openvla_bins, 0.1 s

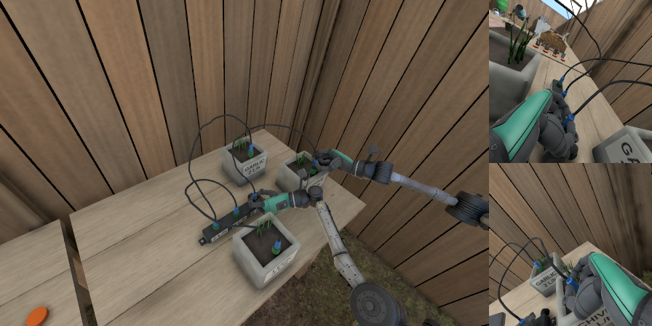R 248 2 801, -94 27 20, -5 -71 71, 2, tips 18 35 106, 19 57 107, 7 45 63, -10 43 56, -22 42 50. L 29 120 803, -70 -17 69, 66 -50 56, 2, tips 18 -35 106, 19 -59 106, 7 -45 63, -10 -43 55, -22 -42 51. Base. Camera 722, 5 -71 -70

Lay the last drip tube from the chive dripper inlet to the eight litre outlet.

128 130 129 128 129 127 0 128 128 128 128 128 128 128 128 128 128 128 128 128 128 128 128 129 130 127 128 127 0 128 127 128 128 128 128 128 128 128 128 128 128 128 128 128 128 128 128
